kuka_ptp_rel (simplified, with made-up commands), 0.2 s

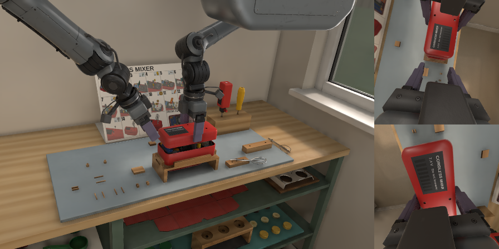R joints 63 -4 -115 95 -69 -29 97, 231 54 156, 0 0 -100, 100 5 0, 83. L joints 59 70 -120 124 -19 -14 32, 224 200 184, 3 -50 -87, -100 -5 0, 60. Torso joints 779. Base. Camera -599 491 642, 80 -41 -44, -42 -91 7

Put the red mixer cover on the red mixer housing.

R: PTP_REL {A1 -0.64, A2 -0.11, A3 -0.48, A4 -1.09, A5 0.89, A6 -0.26, A7 -0.99}
R: GRIP(75.0)
